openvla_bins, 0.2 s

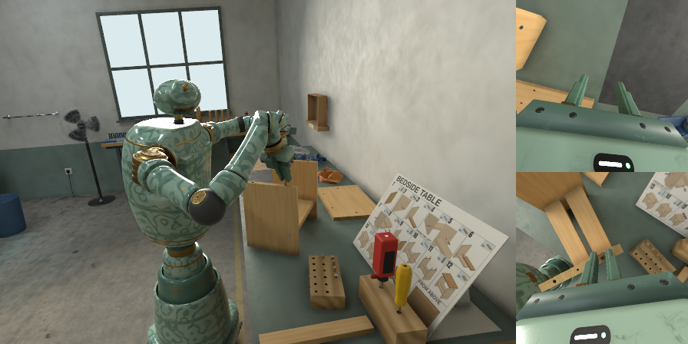R 90 17 954, 33 73 60, 77 16 -62, 15. L 118 -59 1478, 5 95 32, -12 -31 94, 50. Base. Camera 1443, -7 -94 -32

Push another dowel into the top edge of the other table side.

128 119 125 128 128 128 35 128 128 128 128 128 128 116 128 128 128
